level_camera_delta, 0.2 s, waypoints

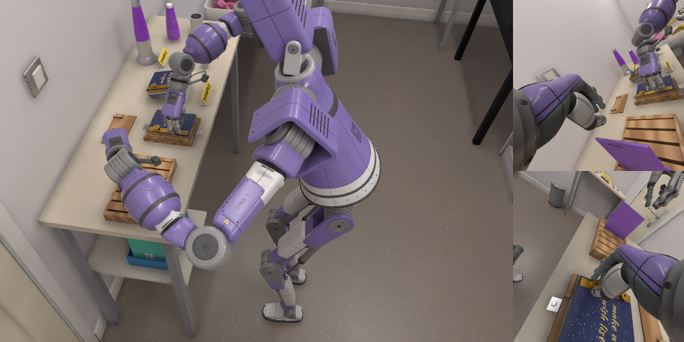R -249 1102 1111, 0 100 1, -33 1 -95, 12, tips 13 33 124, 24 58 126, 6 60 125, -10 40 61. L -365 956 875, -18 89 42, 36 46 -81, 13, tips 15 -33 124, 24 -61 125, 7 -61 125, -10 -40 66. Base. Camera 2012, 1 77 64, 100 -2 0

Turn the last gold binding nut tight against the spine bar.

R500500500499541500489t504515495i498491497m500493497r500500498 L500500500500500500500t500500500i500500500m500501500r500500500 B500500500
